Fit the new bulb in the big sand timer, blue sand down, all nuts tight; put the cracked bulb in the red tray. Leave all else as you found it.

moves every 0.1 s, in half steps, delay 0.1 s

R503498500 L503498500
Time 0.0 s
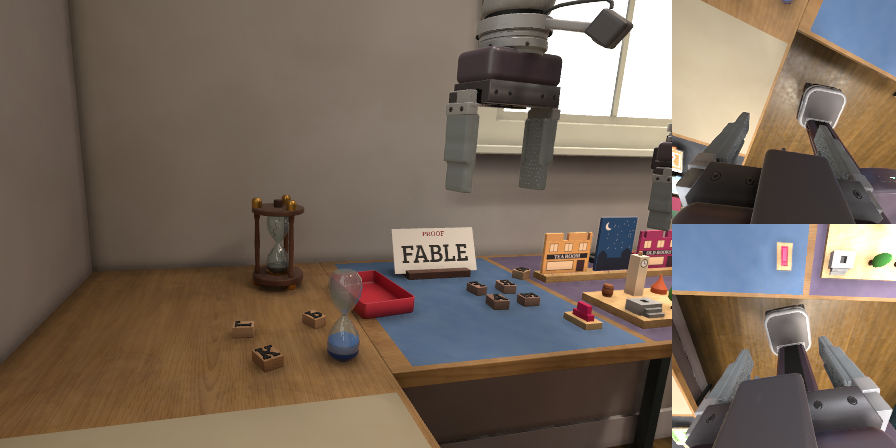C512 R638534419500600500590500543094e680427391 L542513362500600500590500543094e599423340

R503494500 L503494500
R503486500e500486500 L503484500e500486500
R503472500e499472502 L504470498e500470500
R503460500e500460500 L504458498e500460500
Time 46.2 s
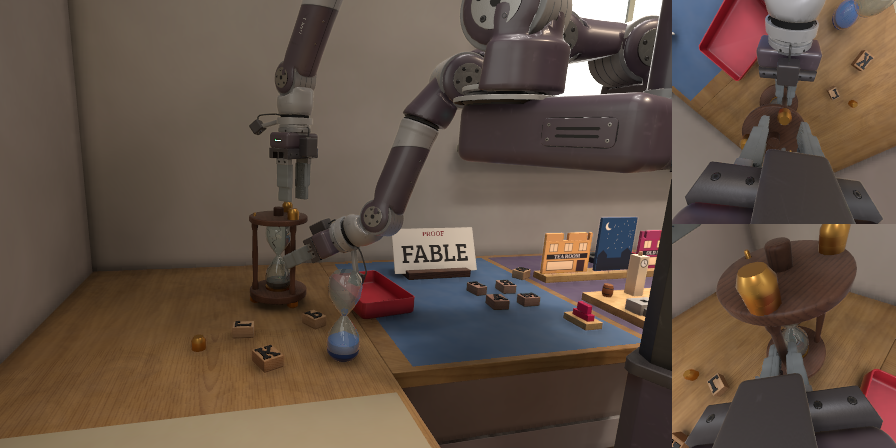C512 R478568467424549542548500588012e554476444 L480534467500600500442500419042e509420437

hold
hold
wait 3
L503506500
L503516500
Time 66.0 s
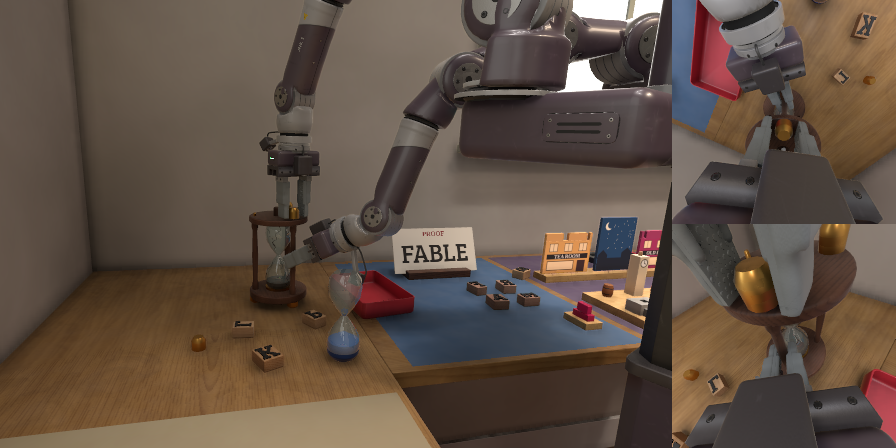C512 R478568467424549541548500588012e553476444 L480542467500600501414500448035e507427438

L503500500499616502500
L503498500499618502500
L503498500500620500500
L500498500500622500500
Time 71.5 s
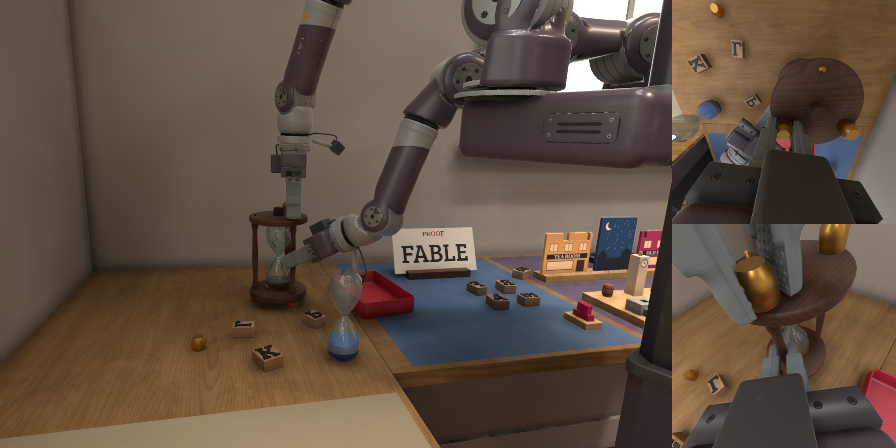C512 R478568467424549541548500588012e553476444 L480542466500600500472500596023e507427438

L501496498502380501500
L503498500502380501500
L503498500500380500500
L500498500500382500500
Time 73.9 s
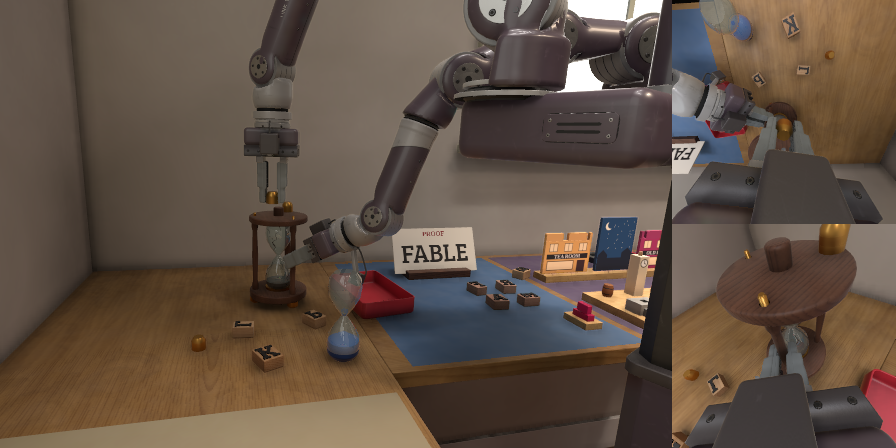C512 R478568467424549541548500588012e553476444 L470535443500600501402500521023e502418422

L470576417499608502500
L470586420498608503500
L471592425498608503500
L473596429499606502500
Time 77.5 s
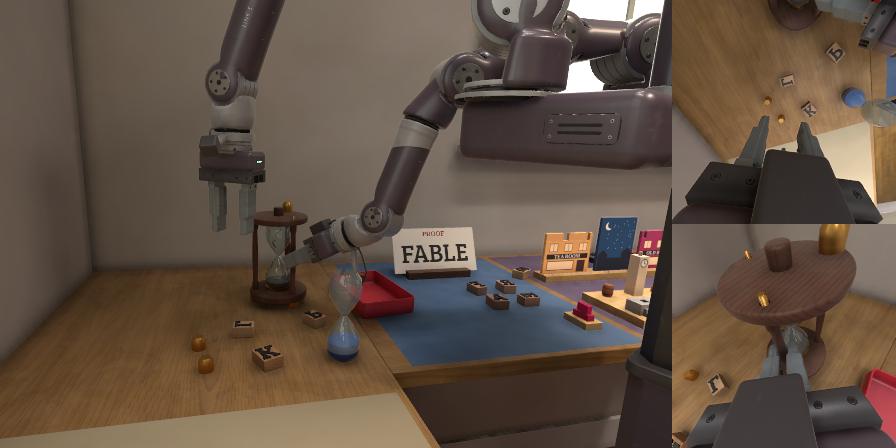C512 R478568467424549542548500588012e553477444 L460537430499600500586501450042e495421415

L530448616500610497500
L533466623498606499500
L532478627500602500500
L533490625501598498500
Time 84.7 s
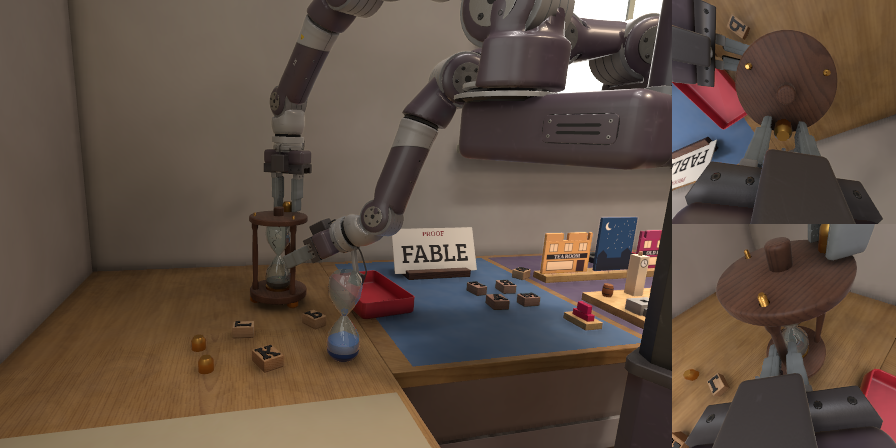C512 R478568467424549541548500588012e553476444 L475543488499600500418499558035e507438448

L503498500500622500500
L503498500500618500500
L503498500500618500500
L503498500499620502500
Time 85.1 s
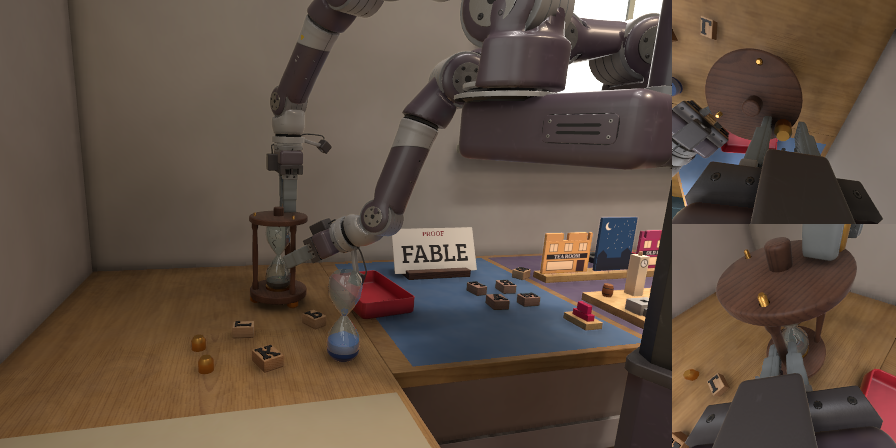C512 R478568467424549541548500588012e553476444 L475543488500600500494500600035e507438448

L503498500499620502500
L503498500500620500500
L500498500500620500500
L500498500499620502500
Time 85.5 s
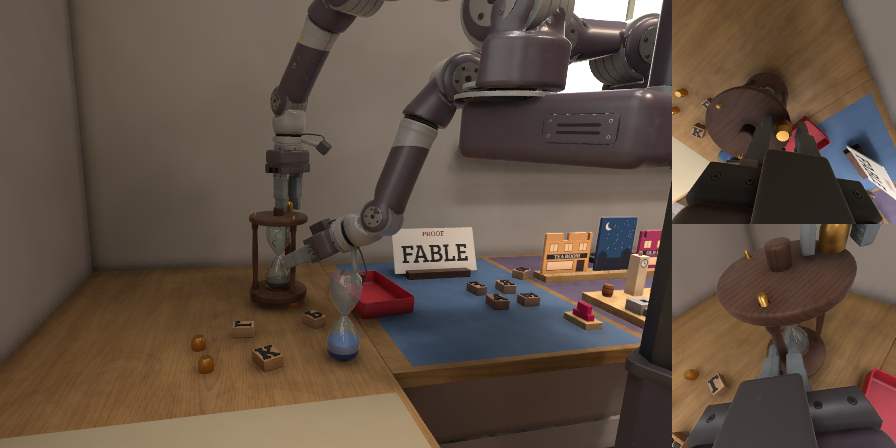C512 R478568467424550542548500588012e553476444 L475543488500600500575500566035e507438448

L503498500499618502500
L504498501500618500500
L503498500500622500500
L501498498502620501500
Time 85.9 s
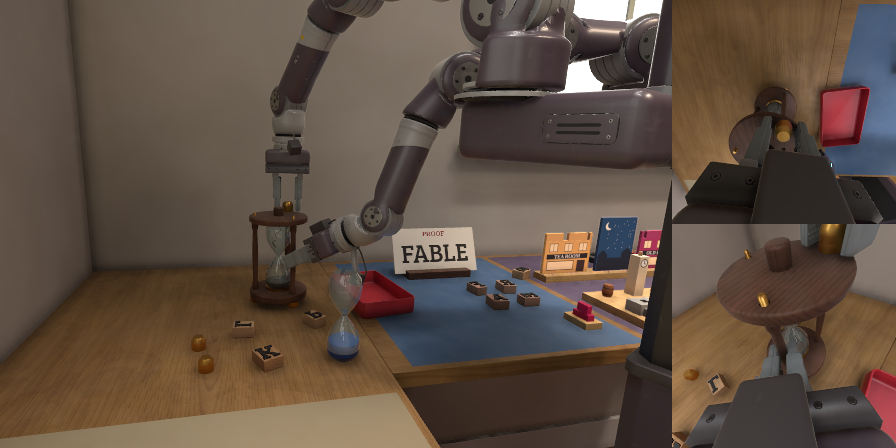C512 R478568467424550542548500588012e553476444 L475543488500600500599500483035e507438448

L503498500500618503500
L503498500499620502500
L503498500499620502500
L502498501500620500500
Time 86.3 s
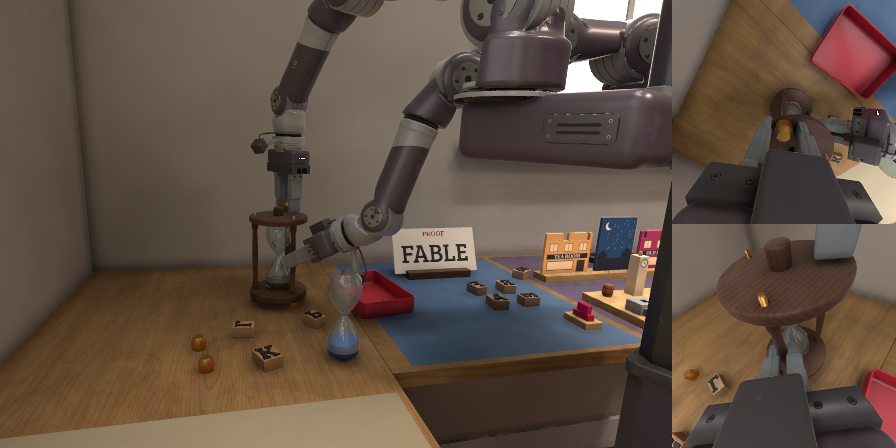C512 R478568467424549542548500588012e553476444 L475543488500600500549500413035e507438448

L503498500500620500500
L503498500500620500500
L503498500502614501500
L502498501502584501500
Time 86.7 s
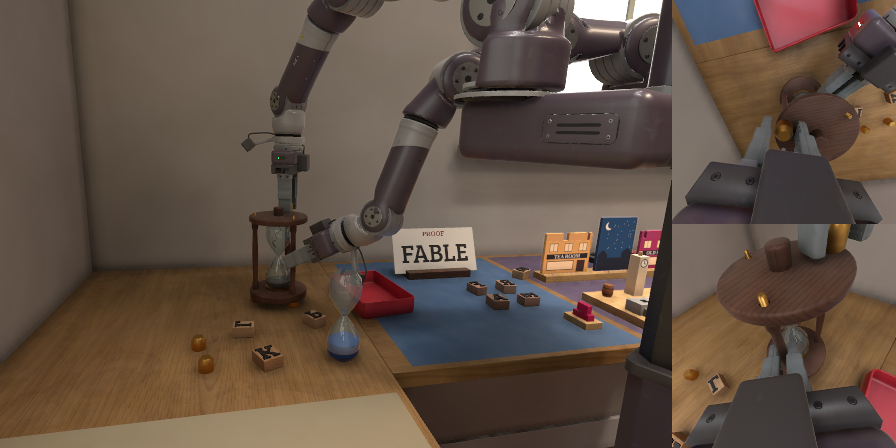C512 R478568467424549542548500588012e553476444 L475543488500600500462500407035e507438448

L501498498499550502465
L501498498499524502500
hold
hold
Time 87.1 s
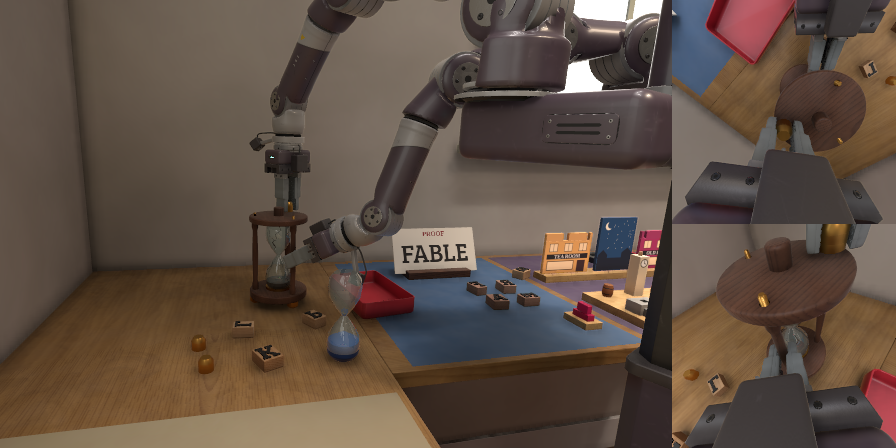C512 R478568467424550542548500588012e553476444 L475543488500600500434500425023e507438448

hold
hold
L502498501500450500500
L502498501501400498500
L502498501501380498500
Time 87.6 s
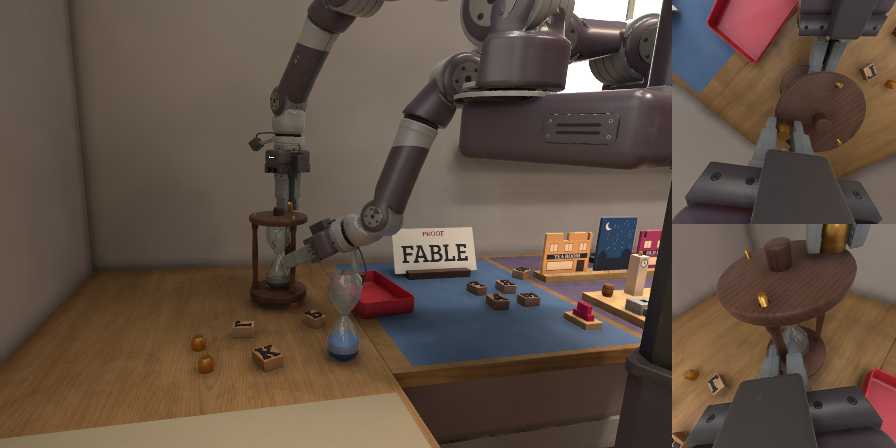C512 R478568467424550542548500588012e553476444 L475543488500600500455500411023e507438448

L503498502501380498500
L503498502501380498500
L503498502503380500500
L503498502503380500500
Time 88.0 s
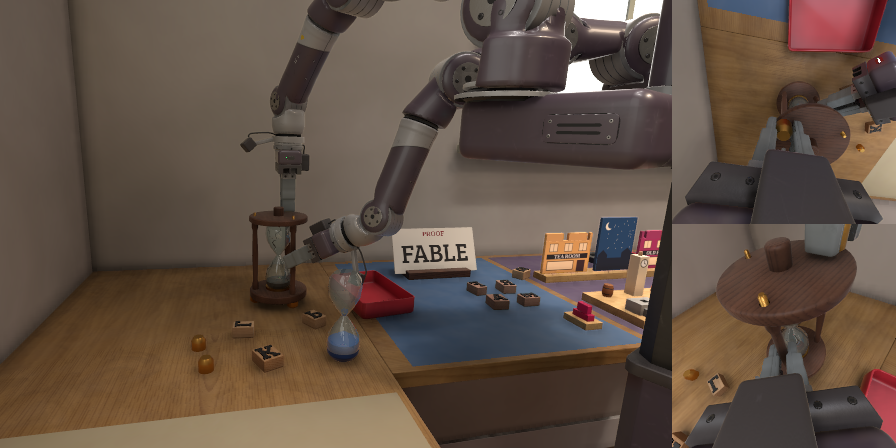C512 R478568467424549542548500588012e553476444 L475543487500600500541500409023e507438448

L503498502503380500500
L503498502503380500500
L503498502503380500500
L502498504503380500500
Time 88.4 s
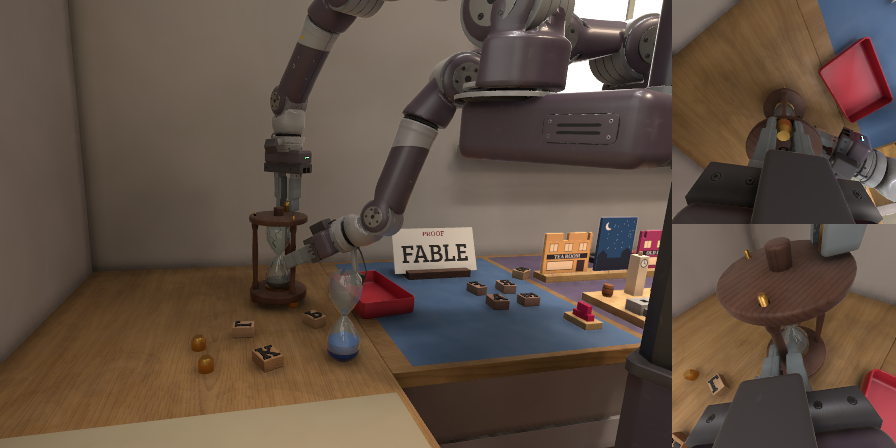C512 R478568467424549542548500588012e553476444 L475543487500600499597500476023e507438448

L500498503503382500500
L500498503503380500500
L502498504502380501500
L500498503502382501500
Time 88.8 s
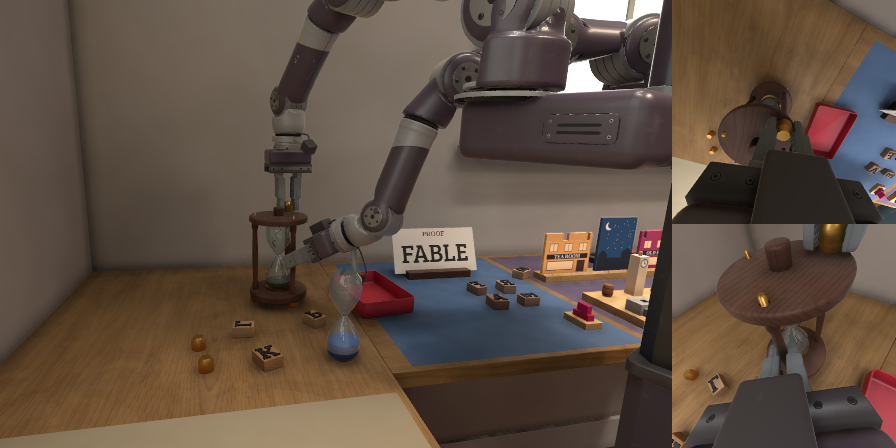C512 R478568467424549542548500588012e553476444 L475543487500600499580500560023e507438448

L500498503503380500500
L500498503502378501500
L502498501502380501500
L502498501502382501500
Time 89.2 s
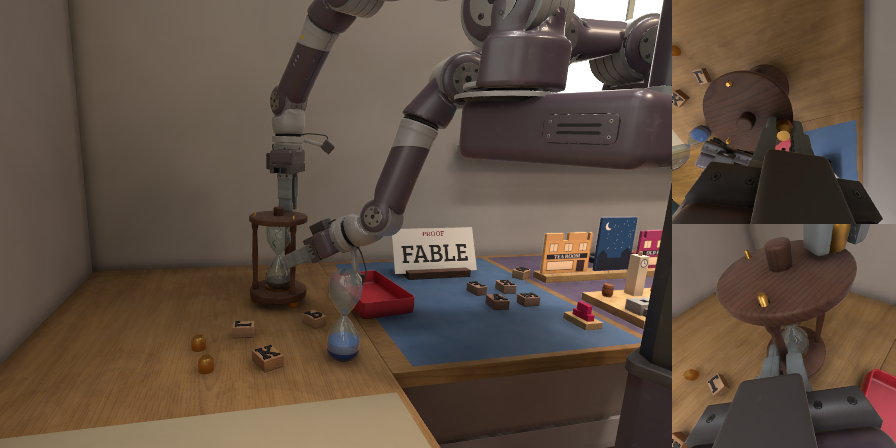C512 R478568467424549541548500588012e553476444 L475543488500600500503500600023e507438448

L502498501502380501500
L502498501502380501500
L502498501502380501500
L502498501502380501500
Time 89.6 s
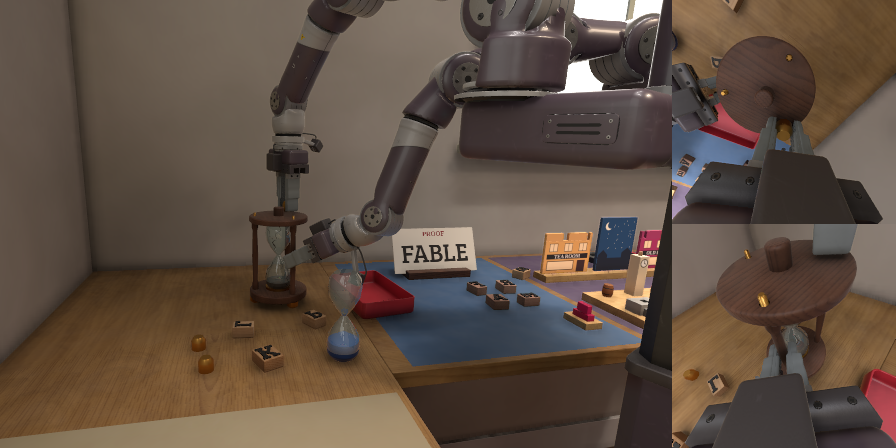C512 R478568467424549541548500588012e553476444 L475543488500600500424500565023e507438448

L502498501500380500500
L502498501500382500500
L502498501502386501500
L502500501500416500500
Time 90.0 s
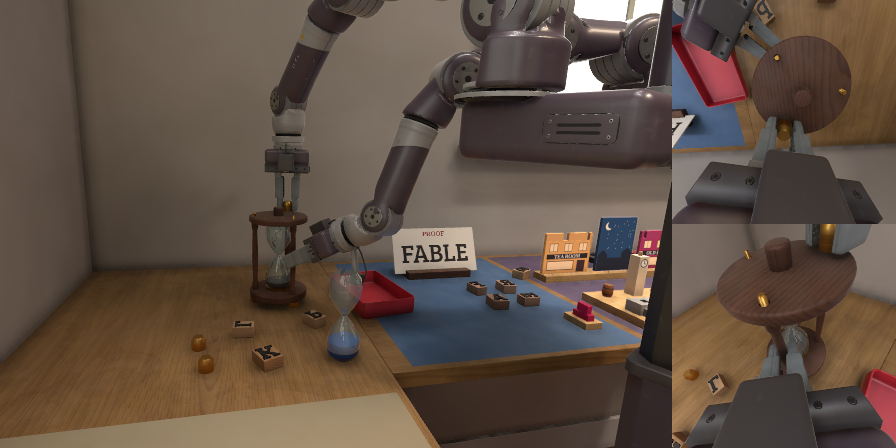C512 R478568467424549541548500588012e553476444 L475543488500600500402500481023e507438448

L502500501500450500512
L503500500502476501500
hold
L503498500
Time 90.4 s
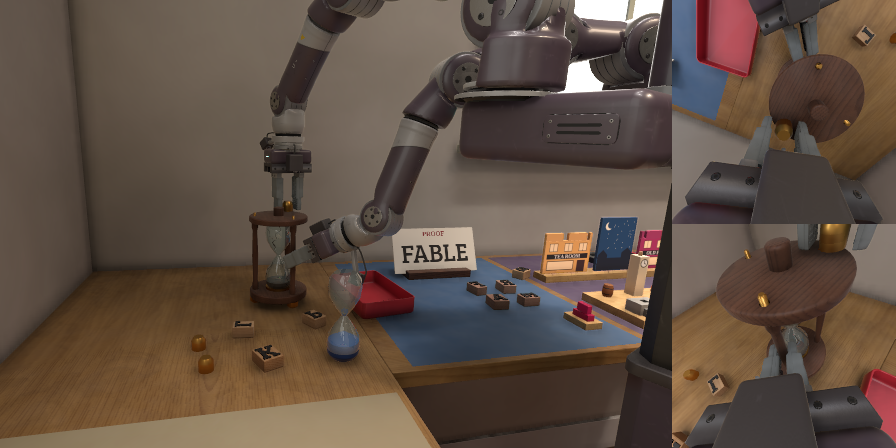C512 R478568467424549542548500588012e553476444 L475543488499600500413500450035e507438448

L503496500500510500500
L503498500500550500500
L503498500500594500500
L503498500500614500500
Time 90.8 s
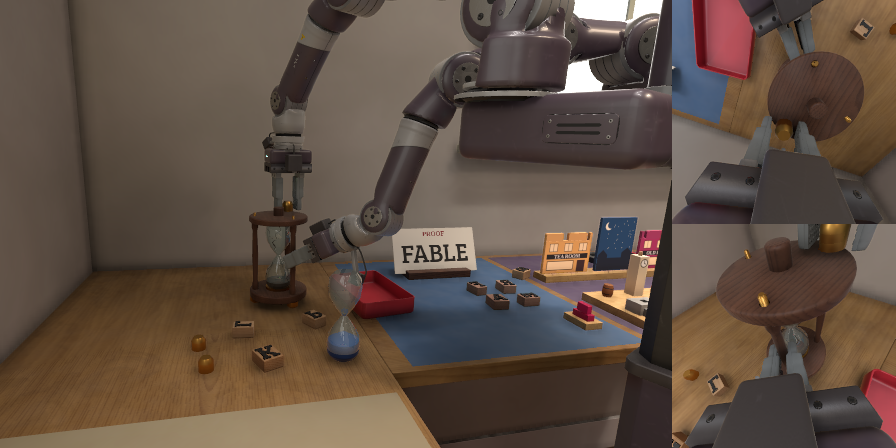C512 R478568467424549542548500588012e553476444 L475543488500600500404500474035e507438448

L503498500499618502500
L503498500499620502500
L503498500500620500500
L501498498500620500500
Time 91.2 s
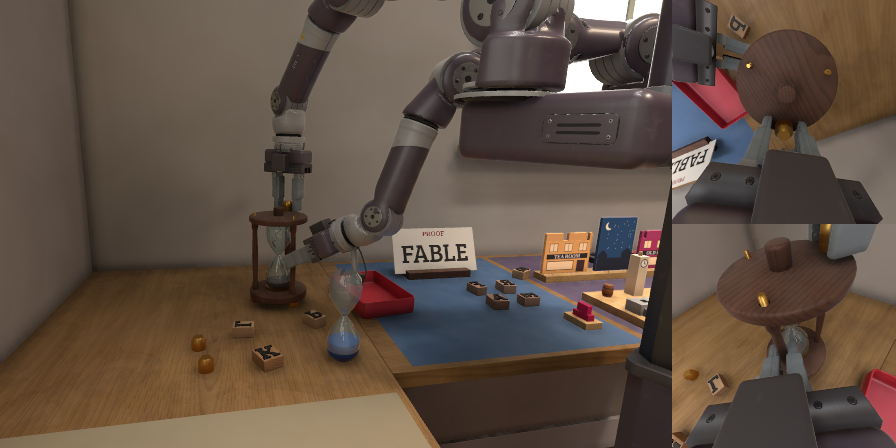C512 R478568467424549542548500588012e553476444 L475543488500600500419500558035e507438448

L501498498500620500500
L502498501500620500500
L502498501499620502500
L503498500500620503500
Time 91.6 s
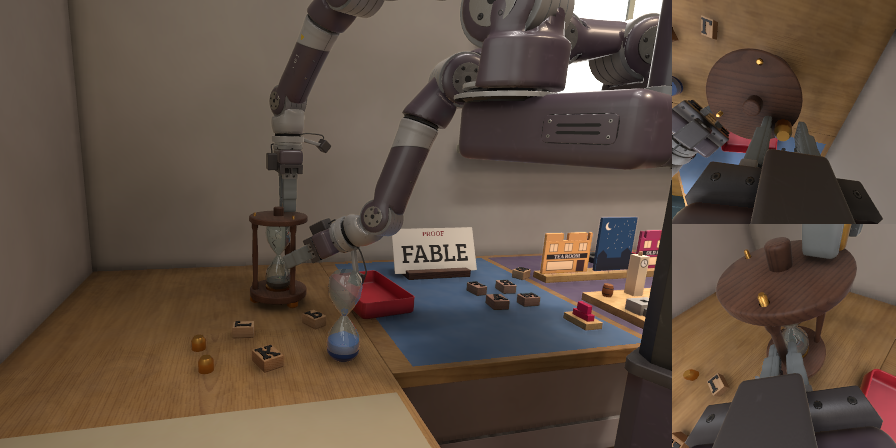C512 R478568467424549542548500588012e553476444 L475543488500600500495500600035e507438448

L503498500500618500500
L503498500500618500500
L503500500500620500500
L503498500499620502500
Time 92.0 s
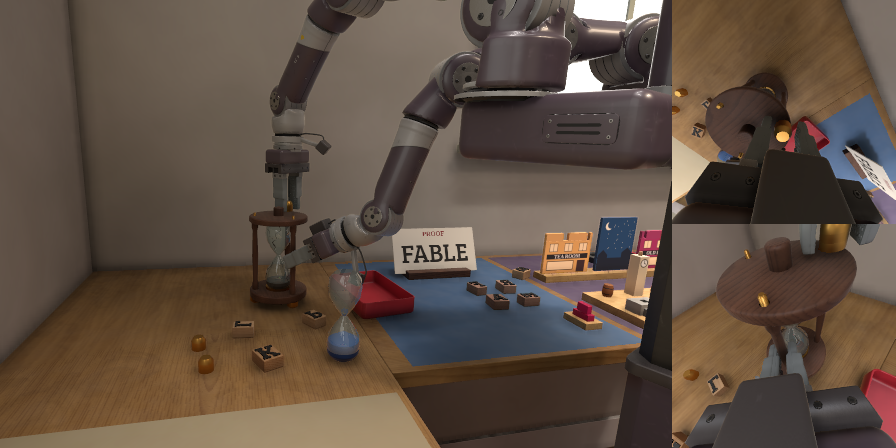C512 R478568467424549542548500588012e553476444 L475543488500600501574500567035e507438448

L503498500499620502500
L503498500500620500500
L503498500500620500500
L501498498500620503500
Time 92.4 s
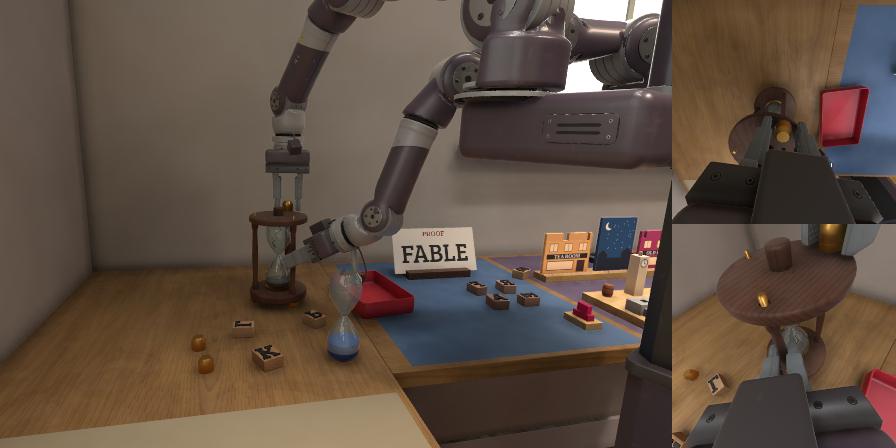C512 R478568467424549542548500588012e553476444 L475543488500600500599500484035e507438448

L503498500500620503500
L503498500500620500500
L503498500500620500500
L503498500500618503500
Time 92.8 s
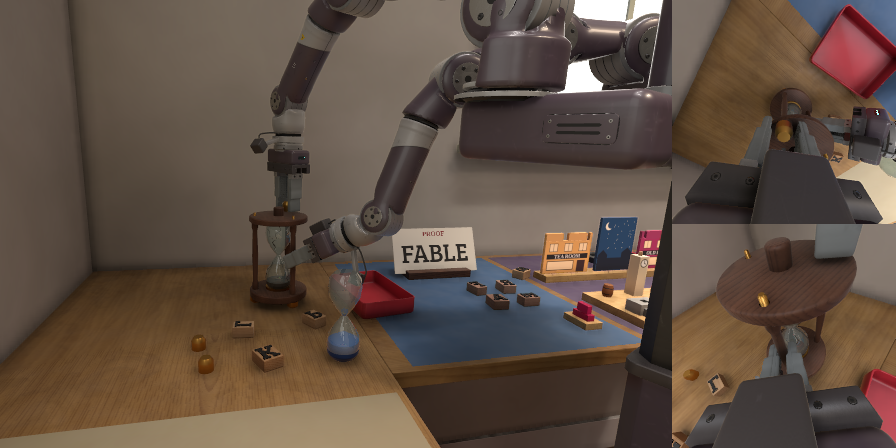C512 R478568467424549541548500588012e553476444 L475543488500600500549500413035e507438448

L503498500500620503500
L503498500500620500500
L501498498500614500500
L501498498499582502500
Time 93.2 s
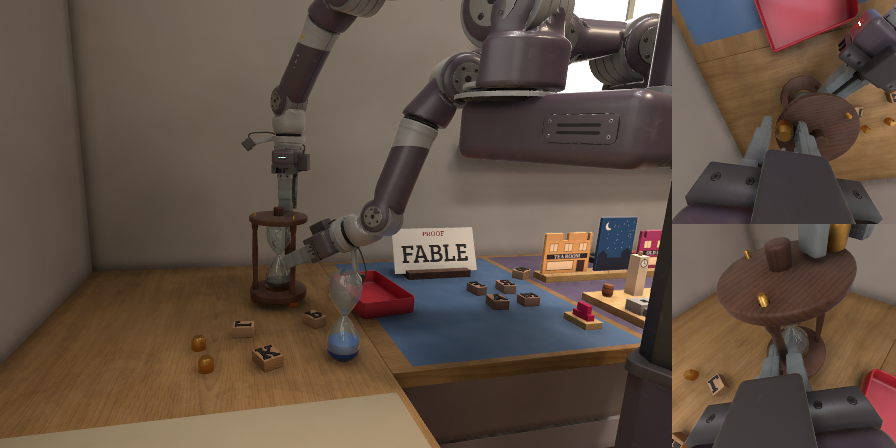C512 R478568467424549541548500588012e553476444 L475543488500600500462500407035e507438448

L503498500499550502465
L504498501500524500500
hold
hold
